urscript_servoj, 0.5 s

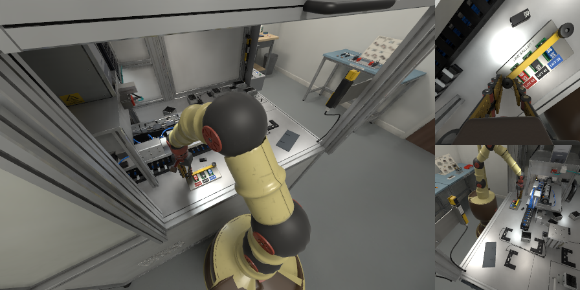R joints -15 6 25 107 0 42 56, 495 128 71, -1 0 -100, -66 -75 1, 26. Torso joints 168. Base. Camera 46 160 797, 59 -29 -75, -44 -90 0
servoj([-0.2623, 0.1079, 0.4332, 1.8752, 0.0073, 0.7314, 0.9735])
rq_move(205)
set_torso([0.168])
set_base([0.000, 0.000, 0.0000])

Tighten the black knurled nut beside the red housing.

servoj([-0.2624, 0.1011, 0.4418, 1.8721, 0.0001, 0.7265, 2.0955])
rq_move(255)
set_base([0.000, 0.000, -0.0002])
